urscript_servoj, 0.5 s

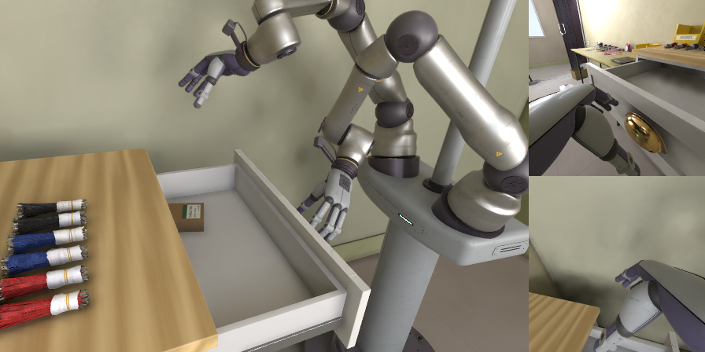R joints -25 42 65 105 -74 -41, 664 -149 1060, 65 0 -76, 9 -99 8, 106, tips 17 -12 136, 28 115 137, 6 116 138, -18 116 134. L joints -40 54 119 93 -68 23, 433 75 806, 57 -6 -82, -23 -97 -9, 106, tips 17 12 136, 28 -115 137, 6 -116 138, -18 -116 134. Camera 775 694 1284, -31 -83 -46, -95 31 7
servoj([-0.4420, 0.7300, 1.1283, 1.8370, -1.2876, -0.7130]) # right
rq_move(0) # right
set_thumb([0.017, -0.012, 0.136]) # right
set_index([0.028, 0.115, 0.137]) # right
set_middle([0.006, 0.116, 0.138]) # right
set_ring([-0.018, 0.116, 0.134]) # right
servoj([-0.7044, 0.9494, 2.0826, 1.6229, -1.1831, 0.3955]) # left
rq_move(0) # left
set_thumb([0.017, 0.012, 0.136]) # left
set_index([0.028, -0.115, 0.137]) # left
set_middle([0.006, -0.116, 0.138]) # left
set_ring([-0.018, -0.116, 0.134]) # left

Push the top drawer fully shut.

set_thumb([0.017, -0.012, 0.135]) # right
set_index([0.028, 0.115, 0.138]) # right
set_middle([0.005, 0.115, 0.138]) # right
servoj([-0.5837, 0.9530, 1.9098, 1.5724, -1.1629, 0.2102]) # left
